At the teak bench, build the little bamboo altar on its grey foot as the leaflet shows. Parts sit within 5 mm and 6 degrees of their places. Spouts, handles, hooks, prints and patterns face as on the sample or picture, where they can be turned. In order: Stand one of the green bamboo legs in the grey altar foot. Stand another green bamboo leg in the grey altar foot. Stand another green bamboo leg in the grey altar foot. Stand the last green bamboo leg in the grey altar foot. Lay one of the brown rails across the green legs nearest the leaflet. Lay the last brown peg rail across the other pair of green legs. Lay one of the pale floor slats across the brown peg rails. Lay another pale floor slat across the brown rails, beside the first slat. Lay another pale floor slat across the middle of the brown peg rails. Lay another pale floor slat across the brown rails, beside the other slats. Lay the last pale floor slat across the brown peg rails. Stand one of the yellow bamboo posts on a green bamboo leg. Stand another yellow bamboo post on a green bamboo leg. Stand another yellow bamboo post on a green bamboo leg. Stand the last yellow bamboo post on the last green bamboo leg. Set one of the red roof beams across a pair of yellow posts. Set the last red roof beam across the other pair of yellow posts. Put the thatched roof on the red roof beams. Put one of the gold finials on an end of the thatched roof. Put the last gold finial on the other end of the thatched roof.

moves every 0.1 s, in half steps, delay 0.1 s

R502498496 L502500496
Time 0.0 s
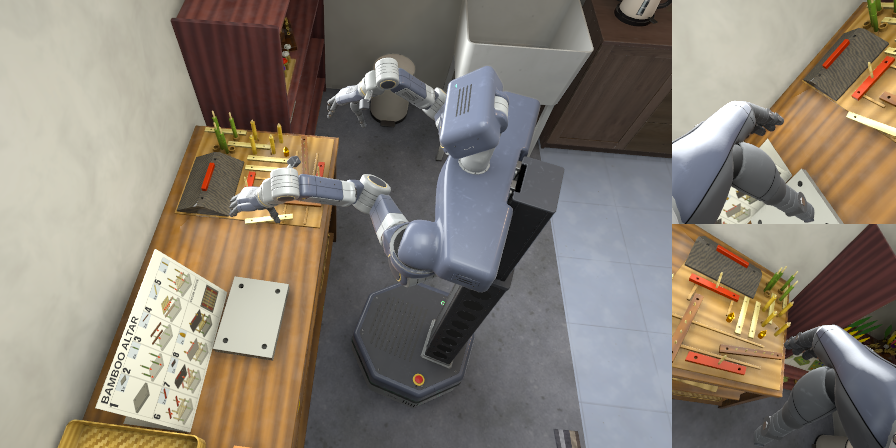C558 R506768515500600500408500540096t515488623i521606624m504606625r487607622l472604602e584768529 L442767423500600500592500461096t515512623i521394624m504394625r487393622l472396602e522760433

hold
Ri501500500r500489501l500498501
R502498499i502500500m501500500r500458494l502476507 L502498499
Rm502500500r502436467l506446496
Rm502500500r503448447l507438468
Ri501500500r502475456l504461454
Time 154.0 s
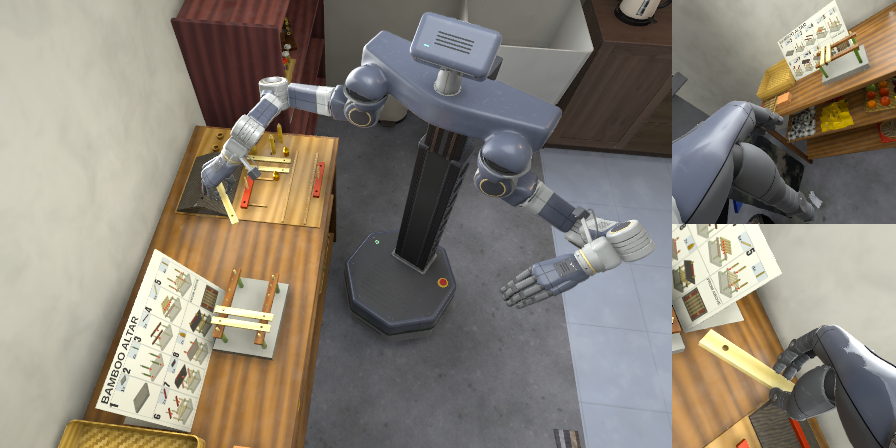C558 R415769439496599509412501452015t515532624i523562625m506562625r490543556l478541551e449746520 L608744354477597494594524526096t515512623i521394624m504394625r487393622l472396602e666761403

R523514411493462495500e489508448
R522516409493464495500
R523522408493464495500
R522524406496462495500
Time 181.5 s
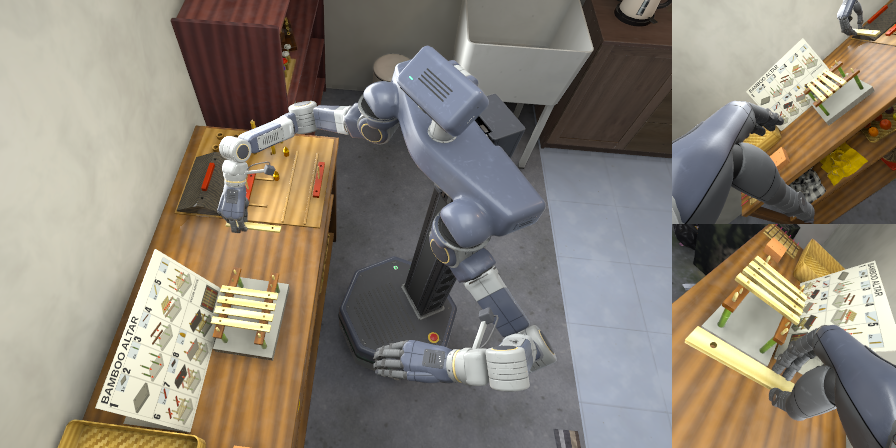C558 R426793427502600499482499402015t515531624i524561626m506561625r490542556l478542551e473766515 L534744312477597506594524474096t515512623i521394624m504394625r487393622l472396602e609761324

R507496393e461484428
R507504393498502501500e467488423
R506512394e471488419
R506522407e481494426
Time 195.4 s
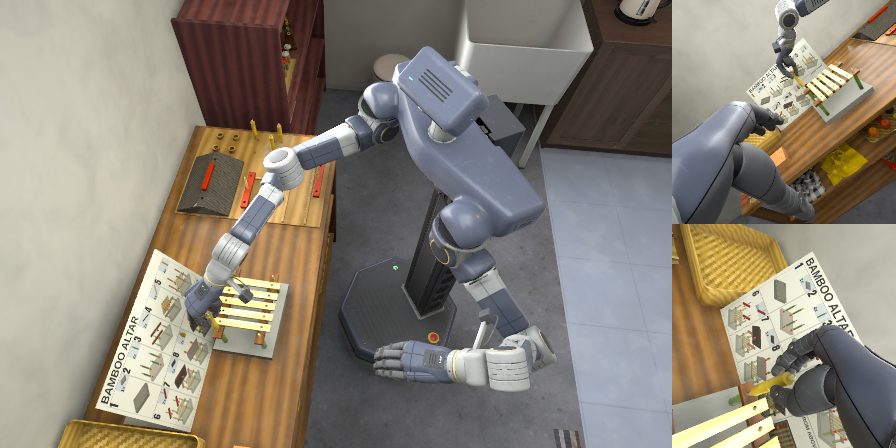C558 R414784353498600499421498439009t515535624i524558625m506560625r490541560l478540554e462743444 L534744312477597507594524474096t515512623i521394624m504394625r487393622l472396602e609761324

R503514503500498500500
R501512504
R501510504
R501508504
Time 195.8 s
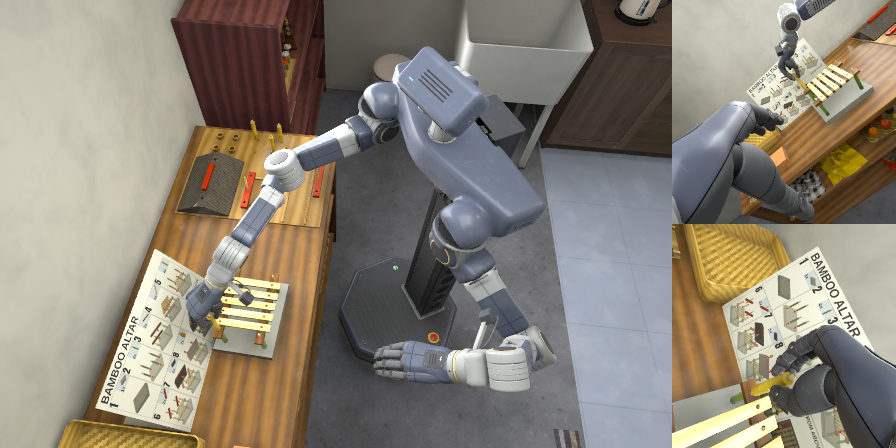C558 R414787353498600500421498439009t515535624i524558625m506560625r490541560l478540554e463745444 L534744312477597507594524474096t515512623i521394624m504394625r487393622l472396602e609761324

R503506503
hold
hold
hold
Rt500502500i500499500m500499500
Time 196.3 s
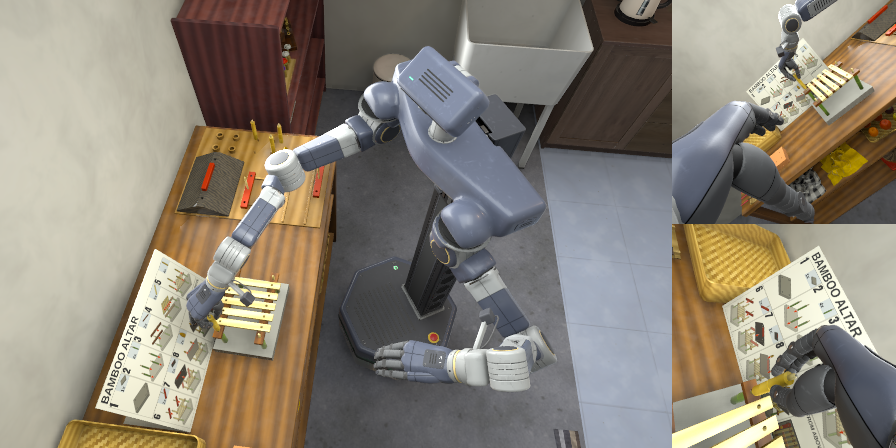C558 R414788353498600499421498438009t515535624i524558625m506560625r490541560l478540554e463746444 L534744312477597507594524474096t515512623i521394624m504394625r487393622l472396602e609761324

R501500504t499500500i500500501m500499500
R501498504t500499500i500502500m500502500
Rt500497500i500503500m500503500
R503492503i500503499
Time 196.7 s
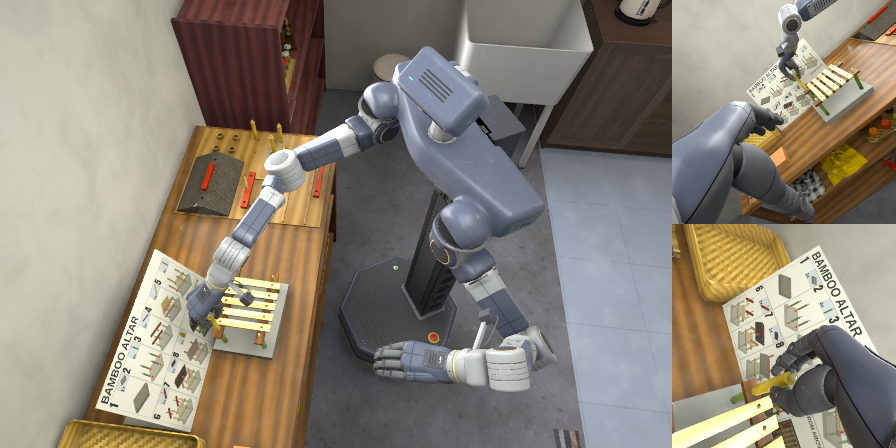C558 R414788353498600500421498439011t515534625i524559626m506561625r490541560l478540554e463745444 L534744312477597507594524474096t515512623i521394624m504394625r487393622l472396602e609761324

R503486503m500502500
R503480503i500502500m500499500r500500502l500500502
R502474506502500499500m500499500l500499504
R502470506500500497500
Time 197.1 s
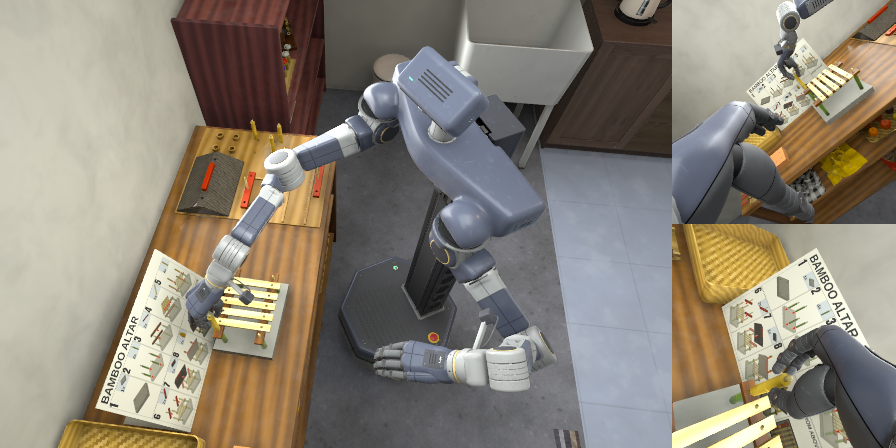C558 R415785353498600500421499439016t515532625i524562625m506563625r490541561l478540555e462745444 L534744312477597507594524474096t515512623i521394624m504394625r487393622l472396602e609761324

R504472505t500506500i500496500m500496500r500499505l501499504
R503480503i500494500m500495500
R501486504t500506500
R501492504502500499500t500506500i500494500m500495500
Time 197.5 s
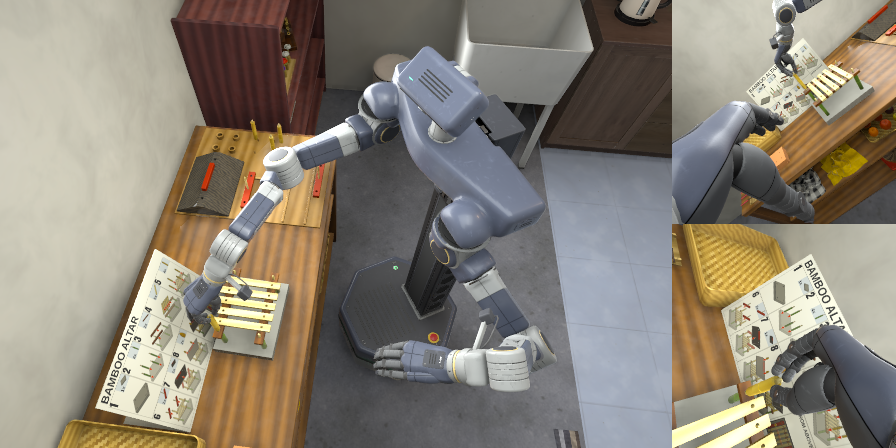C558 R415780353500600500421500439007t515536625i524558626m506559625r491540566l479539560e462742444 L534744312477597507594524474096t515512623i521394624m504394625r487393622l472396602e609761324

R501498504t500506500i500494500m500495500
R503502503i500494500m500495500e500494497
Rm500495500
R500502503t501505498i499498499m500499499r500500499l500500499
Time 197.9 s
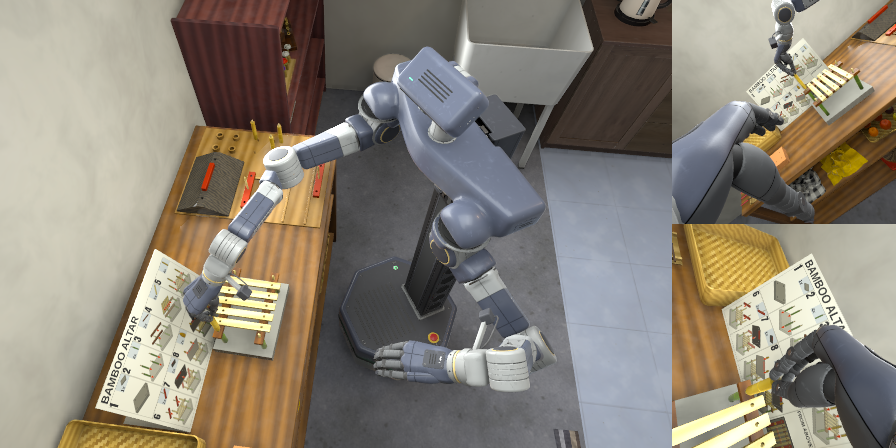C558 R415780354500600501421500438000t515541625i524553626m506553625r491540566l479539560e462741443 L534744312477597507594524474096t515512623i521394624m504394625r487393622l472396602e609761324

Rt501506497i499498498r500500497l500500497
R503504503t501507497i499497498m500498498
R503504503t501506498i499497499m500497499r500500497
R501504504t500504499r500500497l501500497
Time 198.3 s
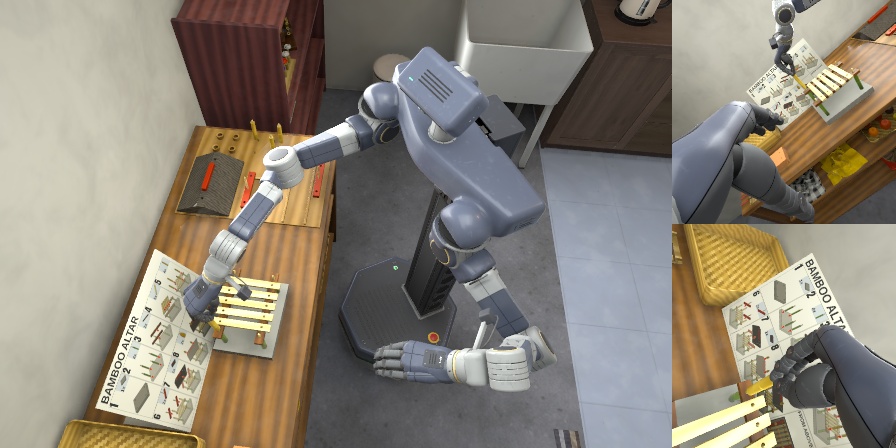C558 R415781353500600501421500439000t515545623i524550625m506553625r491540564l479539557e462741443 L534744312477597507594524474096t515512623i521394624m504394625r487393622l472396602e609761324

R500506506
R500512506r499500497
R500522506r499501498l500501499
R498530507l500501499
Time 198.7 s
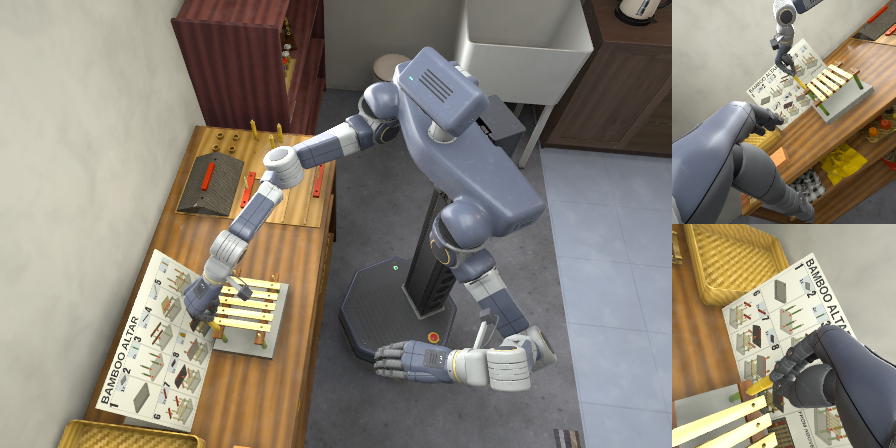C558 R415782354500600500421500438000t514544624i523550625m506552625r490540560l479539555e462742444 L534744312477597506594524474096t515512623i521394624m504394625r487393622l472396602e609761324

R495534507l500501499
R495530507t501504499m500499500
R498524507r500501500
Rt501503499i501500500l500500501
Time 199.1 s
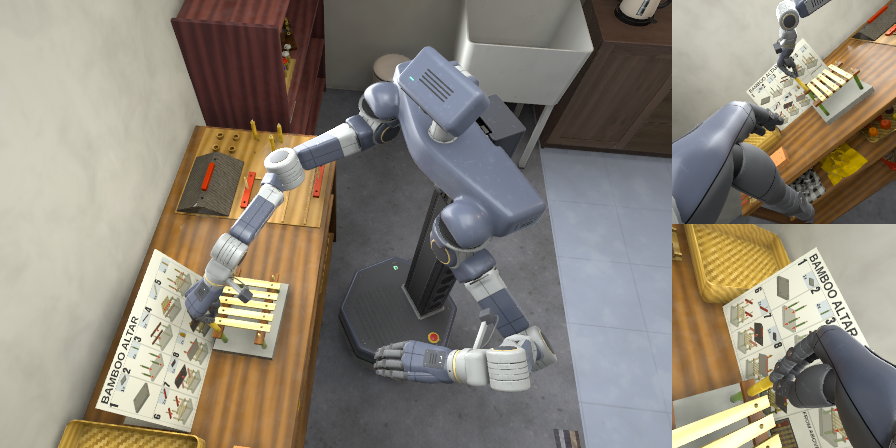C558 R414785354500600500421499438000t514544624i523549625m506552625r490541560l479540554e462744444 L534744312477597507594524474096t515512623i521394624m504394625r487393622l472396602e609761323

hold
Rr500500501
hold
hold
R502508511
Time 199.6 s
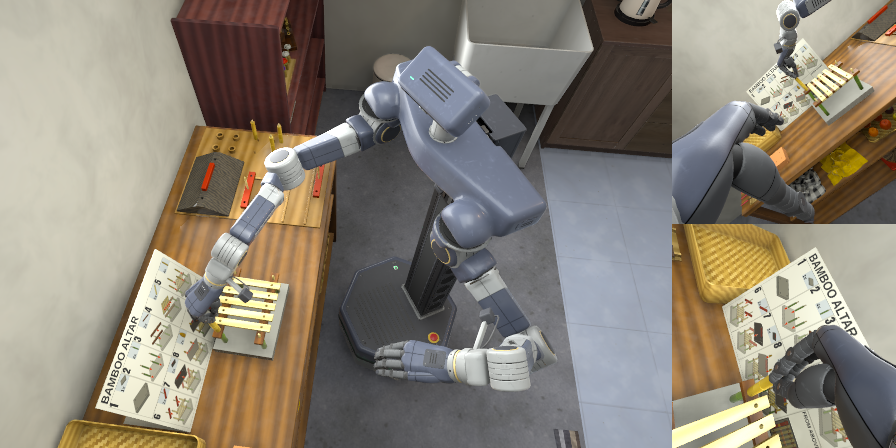C558 R414785354499600499421499438000t514543624i524548624m506552625r490541561l478540555e462744444 L534744312477597506594524474096t515512623i521394624m504394625r487393622l472396602e609761323

R503500516i500502501
R502498514t500503498
R501498510
R501496507
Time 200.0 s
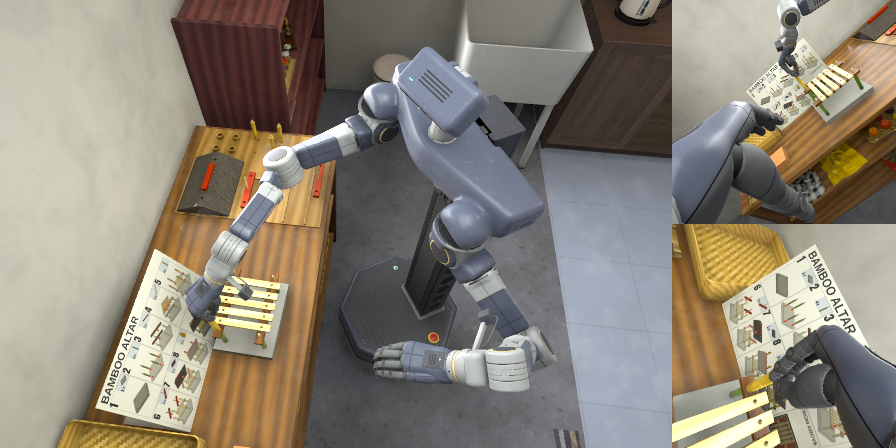C558 R415785356500600500421500439000t515544624i524551625m506552625r490541561l478540555e461744446 L534744312477597507594524474096t515512623i521394624m504394625r487393622l472396602e609761323

R502494506
R503486503
R501474504i500499499
R501448510500502500500
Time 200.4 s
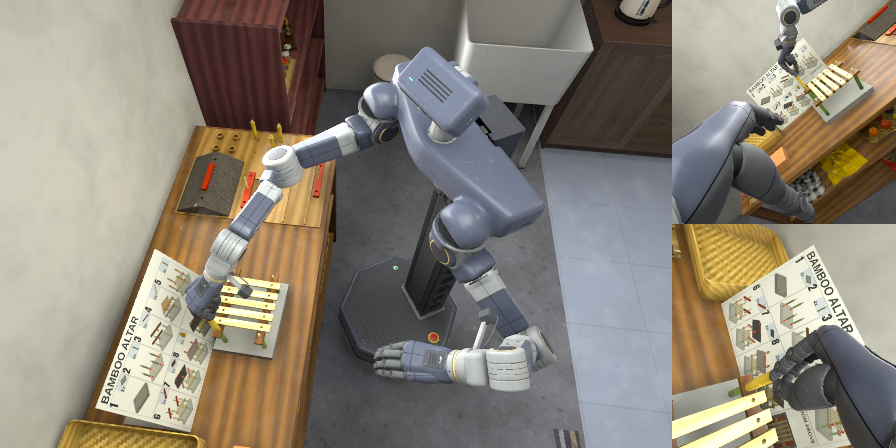C558 R415783356500600501421500439000t514544623i524551626m506552625r490541561l478540555e461744446 L534744312477597506594524474096t515512623i521394624m504394625r487393622l472396602e609761324

R500426524e489462512
R502424554498504501500t500498501i500502501m500503500r500500501l501499501
R500438585500506500500t500490501i501508501m500509500r500500502l501499503
R497456603499508498500t499485501i501514501m500512500l501499503
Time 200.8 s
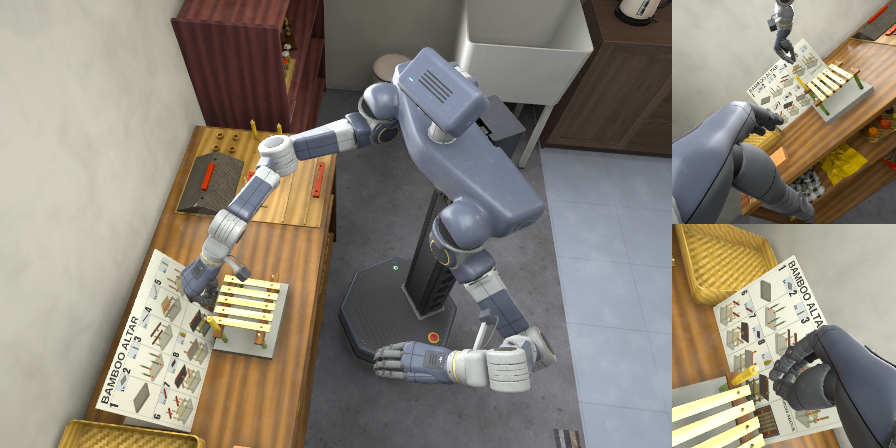C558 R415769364499600500420500441000t515543623i525552626m506554625r490541561l479540555e458738451 L534744312477597507594524474096t515512623i521394624m504394625r487393622l472396602e609761324

R498470610499506498500t500486500i500513500m500510500r500500502l500499503e477506592
R499484615502506499500t500492500i499507499r500500502l500500502e484508597
R499490615502508499500r500500502e491512593
R499496615502508499500i499500500r500500502l500500501e499522594
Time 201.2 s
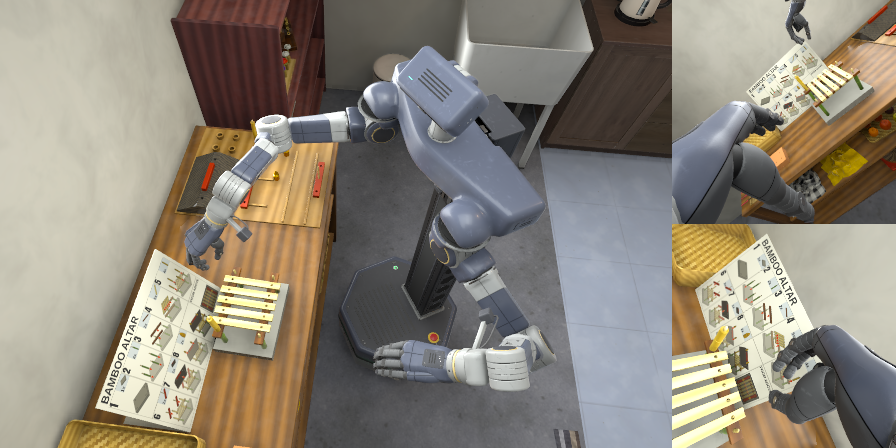C558 R415763387500600500417500445021t514528624i524565625m506565625r490541564l479539559e454739472 L534744312477597507594524474096t515512623i521394624m504394625r487393622l472396602e609761324

R499500615500506500500t501500500e505520591
R498504613500508500500r500499501e512522590
R498508616500508497500r500499501e520524589
R498508613500508497500e527524588
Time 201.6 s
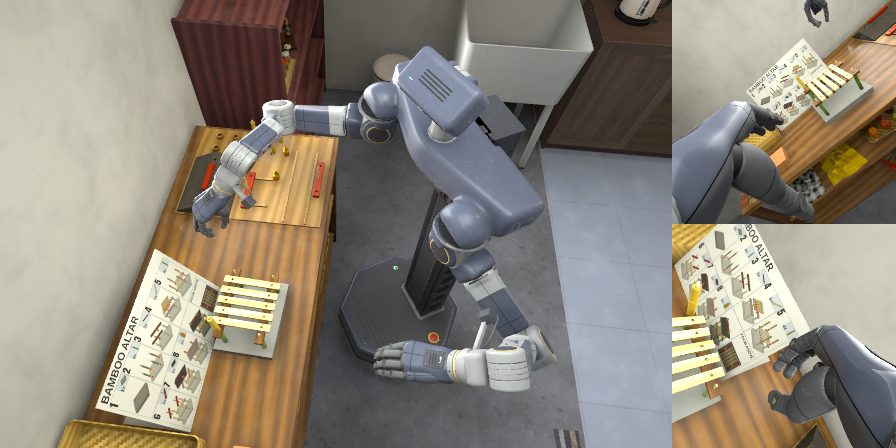C558 R416764411499600500413499450022t515528624i524565626m506565625r490541566l478539560e456744492 L534744312477597507594524474096t515512623i521394624m504394625r487393622l472396602e609761324

R498510613500508500500e534526587
R500512612500508500500e539524581
R500514612502508499500
R500516612502508499500
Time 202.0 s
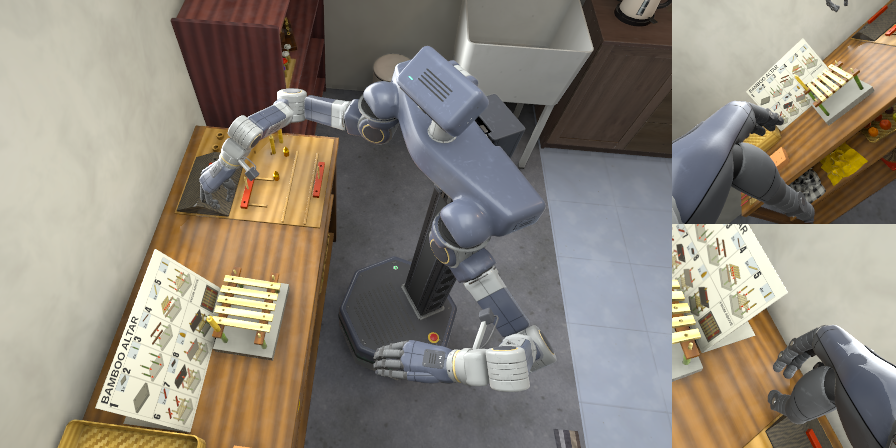C558 R416766436500600500411500455022t515528624i524565626m506565625r490540566l478539560e464749511 L534744312477597507594524474096t515512623i521394624m504394625r487393622l472396602e609761324

R500516612500508500500
R498518610500508500500e559524565
R498520610502510499500
R498520610502510499500
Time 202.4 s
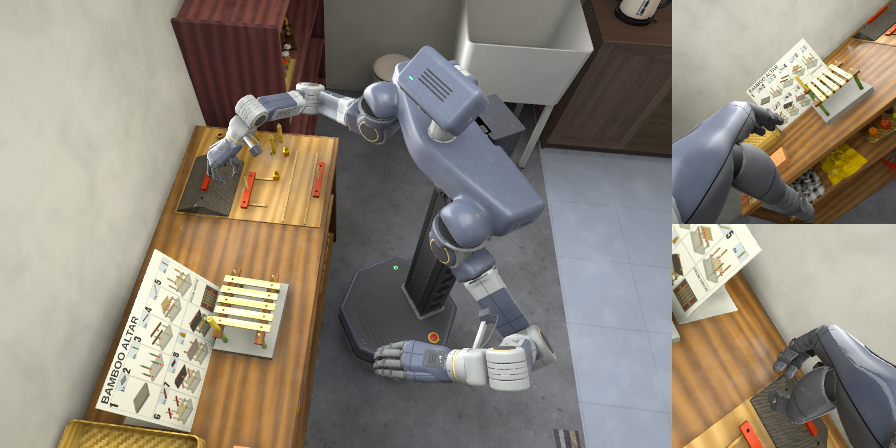C558 R416770460500600500408500461022t515528624i524565626m506565625r490540566l478539560e477756526 L534744312477597507594524474096t515512623i521394624m504394625r487393622l472396602e609761324

R498520610500508500500
R498522610500508500500e565524538
R500524609500508500500e563520533
R500526609500508500500e559520525
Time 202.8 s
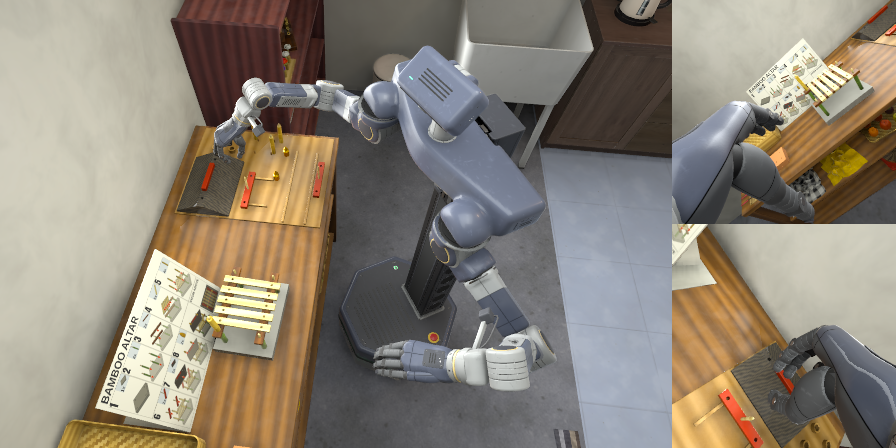C558 R417775484500600500405500467022t515528624i524565626m506565625r490540566l478539560e491762535 L534744312477597506594524474096t515512623i521394624m504394625r487393622l472396602e609761324

R499526608501508502500e555518521
R499528608501508502500
R499530608500508500500
R499530608500508500500
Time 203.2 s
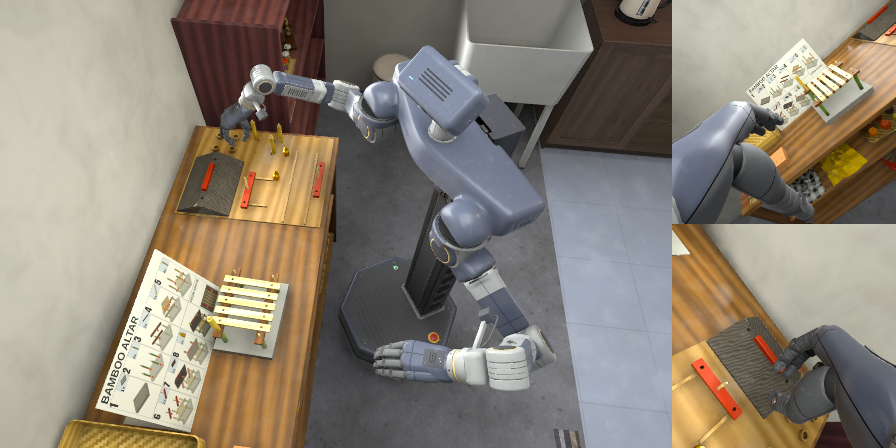C558 R417781507500600500404500473022t515528624i524565626m506565625r490540566l478539560e504766540 L534744312477597506594524474096t515512623i521394624m504394625r487393622l472396602e609761324

R500532606502508499500e533506508
R500534606502508499500e529502509
R499536605501508502500e524504506
R500538603501508502500e518506503
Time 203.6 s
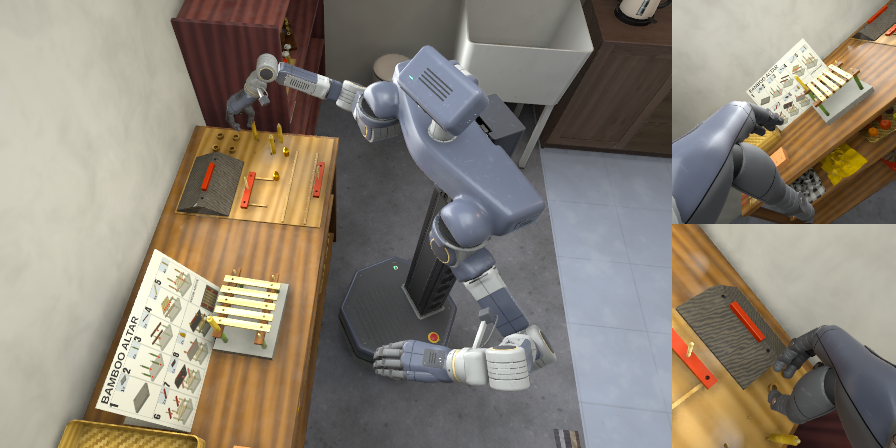C558 R417789531501600500402501479022t515528624i524565626m506565625r490540566l478539560e512768541 L534744312477597506594524474096t515512623i521394624m504394625r487393622l472396602e609761323

R500542601500508500500e511502501
R499548599500506500500e504502499
R499552594501506502500e499502498
R501554574501506502500
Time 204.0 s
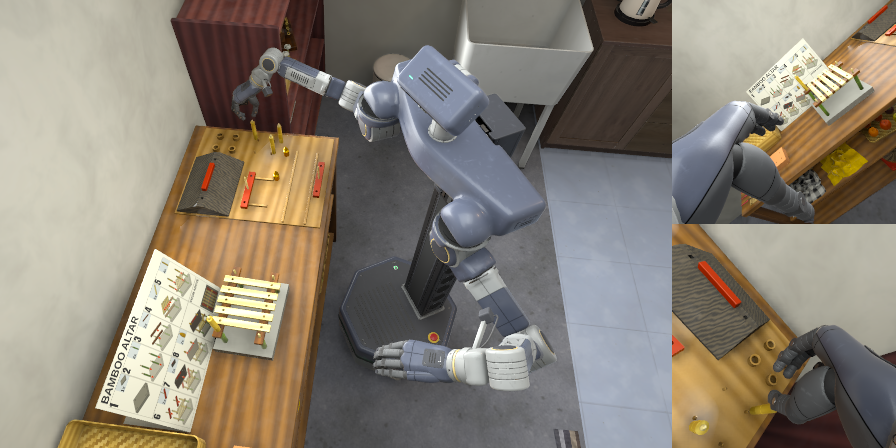C558 R418799553500600500401500484022t515528624i524565626m506565625r490540566l478539560e514769541 L534744312477597506594524474096t515512623i521394624m504394625r487393622l472396602e609761323

R501550550
R501534526500502500500
R501518510
R501506502
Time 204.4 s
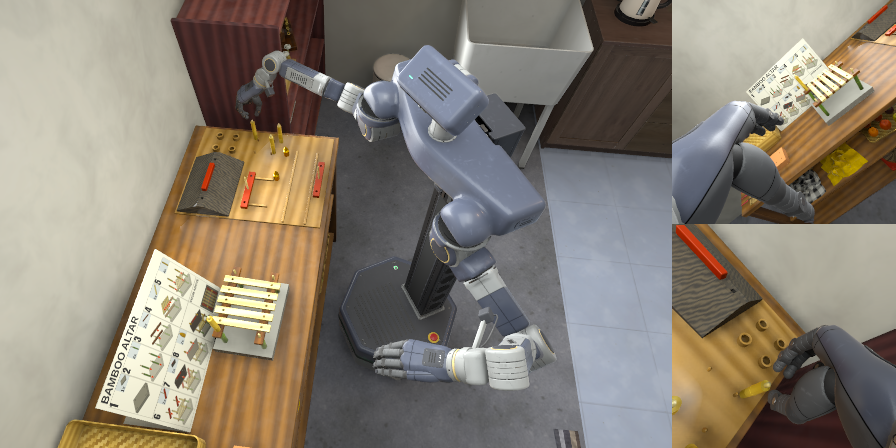C558 R418808562500600499401500486022t515528624i524565626m506565625r490540566l478539560e513770540 L534744312477597506594524474096t515512623i521394624m504394625r487393622l472396602e609761323

hold
hold
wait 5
R503504497
R503510497
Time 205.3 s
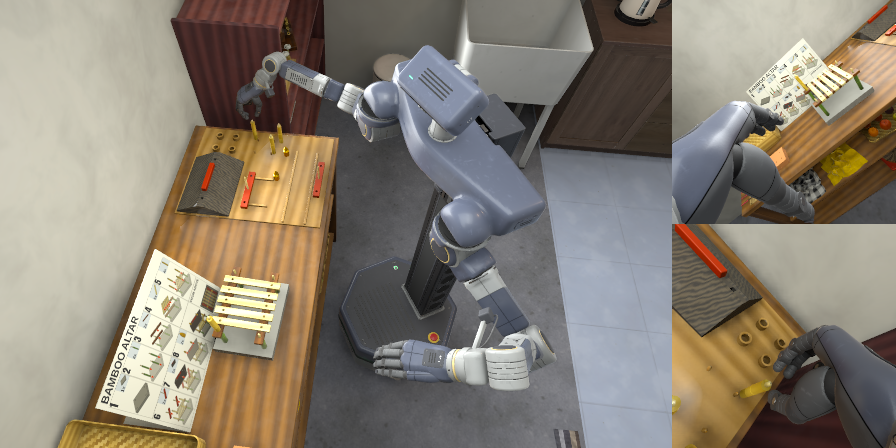C558 R418809562500600500401500486022t515528624i524565626m506565625r490540566l478539560e513771540 L534744312477597506594524474096t515512623i521394624m504394625r487393622l472396602e609761323

R502520499
R500528500
R502534499
R502534499
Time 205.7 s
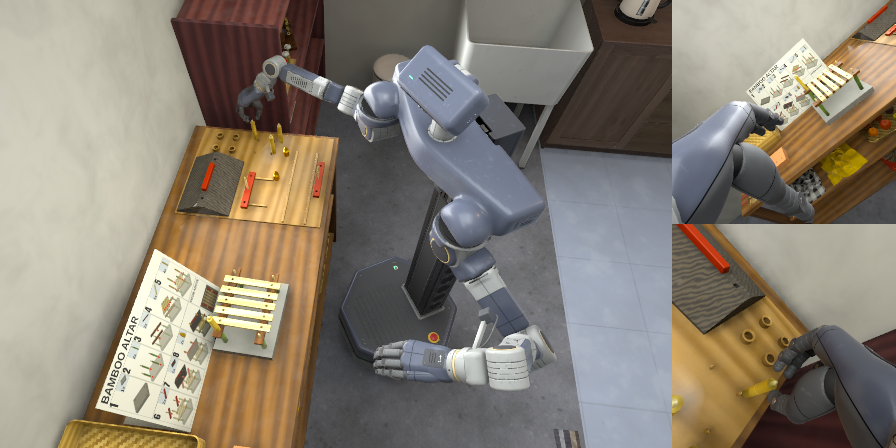C558 R418813562500600500401500486022t515528624i524565626m506565625r490540566l478539560e513773539 L534744312477597506594524474096t515512623i521394624m504394625r487393622l472396602e609761323

R502530499501500502500
R501522502
R503514500
R503506500t500503500i500495500m500496500
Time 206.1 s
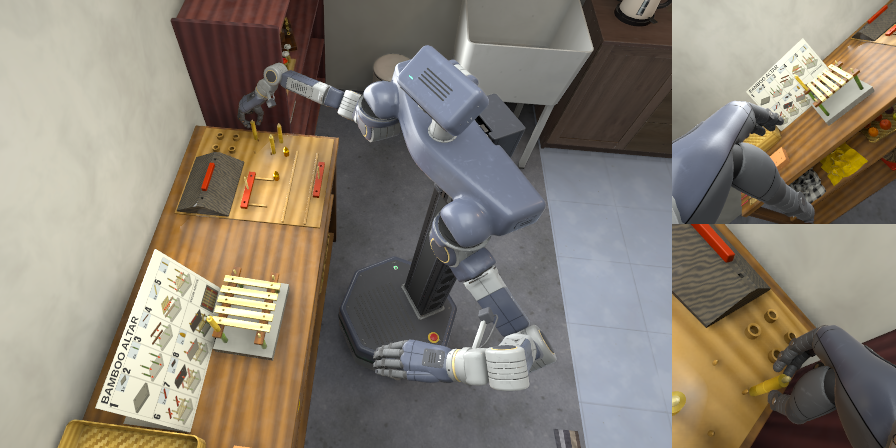C558 R418820562500600500401500486022t515528624i524565626m506565625r490540566l478539560e513775537 L534744312477597506594524474096t515512623i521394624m504394625r487393622l472396602e609761323

R503502500t500504500i500494500m500495500
R501502502i500494499
Rt500503500m500496500
Rt500503500i500498500
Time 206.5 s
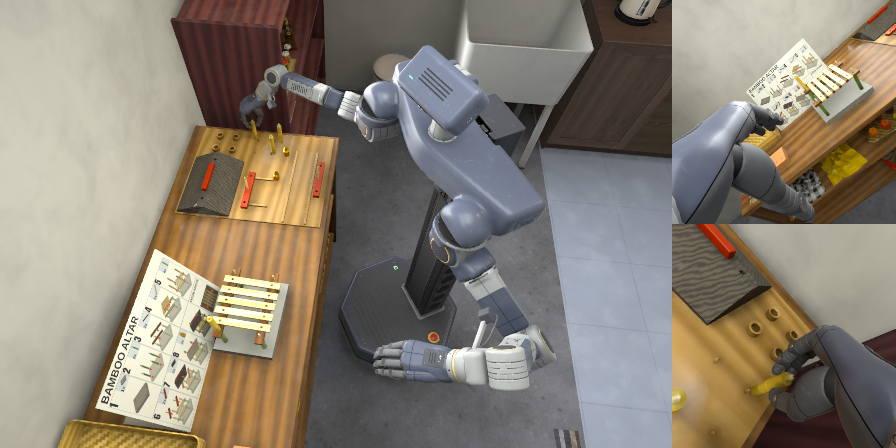C558 R418821562500600500401500486014t515531624i524560625m506561625r490540566l478539560e513776536 L534744312477597506594524474096t515512623i521394624m504394625r487393622l472396602e609761323

hold
Rm500499499
Rt500505498i499498499m500497498r500500498l501501498
Rt500507498m500496498r500500497
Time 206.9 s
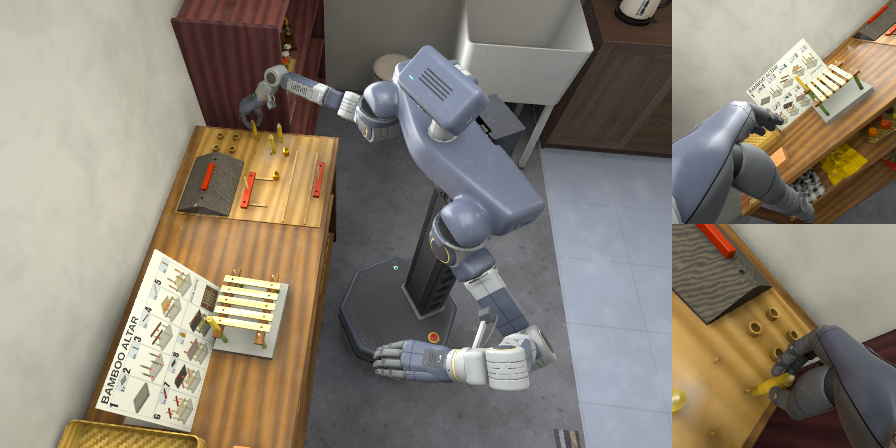C558 R418821562500600500401500486011t515533624i524558626m506559625r490540566l478539560e513776536 L534744312477597506594524474096t515512623i521394624m504394625r487393622l472396602e609761323

R503496500t500508498i499496499m500495499l501501497
R503488500m500495499r500500497e504492507
R503476497r500500497l500500498
R504452480r500500497l500500498
